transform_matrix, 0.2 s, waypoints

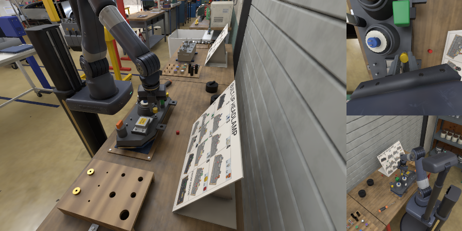R 422 -146 985, -4 17 -99, 97 22 0, 23. Base. Camera 649 -701 1417, -20 76 -63, 97 23 -3
matrix: -0.220 0.975 -0.038 0.422 0.960 0.223 0.167 -0.146 0.171 0.000 -0.985 0.985; gripper: 0.023
base: 0.000 0.000 0.000

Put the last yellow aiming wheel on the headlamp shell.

matrix: -0.218 0.975 -0.039 0.420 0.960 0.222 0.169 -0.145 0.173 0.000 -0.985 0.974; gripper: 0.000
